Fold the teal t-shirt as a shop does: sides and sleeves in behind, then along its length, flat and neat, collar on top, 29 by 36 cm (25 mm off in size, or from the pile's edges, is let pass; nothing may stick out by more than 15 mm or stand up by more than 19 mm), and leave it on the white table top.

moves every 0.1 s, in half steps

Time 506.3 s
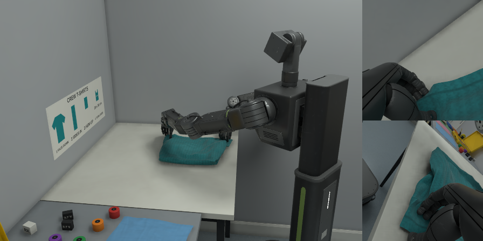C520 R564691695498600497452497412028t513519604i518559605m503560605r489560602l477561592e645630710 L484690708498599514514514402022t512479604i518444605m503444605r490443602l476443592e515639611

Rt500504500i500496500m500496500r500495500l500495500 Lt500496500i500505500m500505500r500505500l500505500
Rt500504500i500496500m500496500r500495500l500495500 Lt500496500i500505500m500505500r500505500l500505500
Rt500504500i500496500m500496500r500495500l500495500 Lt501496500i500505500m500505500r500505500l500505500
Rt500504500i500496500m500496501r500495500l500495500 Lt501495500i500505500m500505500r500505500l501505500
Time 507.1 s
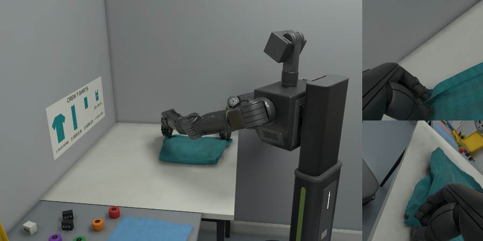C520 R564691695498600497452497412009t513529605i518549605m503550605r489549602l476548592e645630710 L484690708498599514514515402003t512471605i518454606m503456606r490455602l476455592e515639611

Rt500506500i500495500m500495500r500494500l501494500 Lt501494499i500507498m500506499r500505500l500505500
Rt500506500i500494500m500495500r500494500l501494500 Lt501496499i500504499m501502499r500505500
Rt500507499i500494499m500495500r500494499 Lt502482494i499510496m501505497
Rt500508499i500492498m500495500r500494499 Lt504470487i498517493m501508495
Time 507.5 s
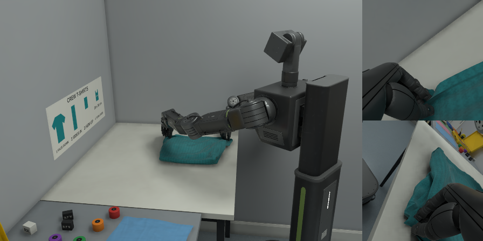C520 R564690695498600497452497412002t512531606i518546606m503546605r489543603l477542592e645630710 L484690708498599515514515402002t512471605i518456606m503458606r489460603l476460592e515639611

Rt500506499i500493498m500495500 Lt505464481i497521490m501511494
Rt500505499m500494500
Rt501513496i499495498m500497498 Lt506464480i498522489
Rt503527490i498488495m501494496 Lm502512493
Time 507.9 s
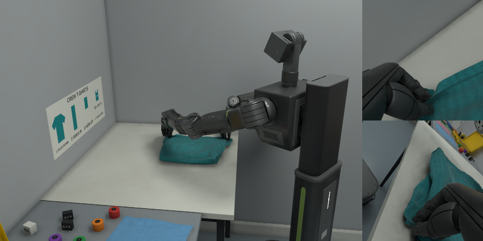C520 R564690695498600497452497412000t512531606i518542606m503542606r489538602l477540592e645630710 L484690708498599515514515402000t512470605i518456606m503458606r489460603l476460592e515639611

Rt505539481i497482491m501491494
Rt506540479i497480490
hold
Lm503512494
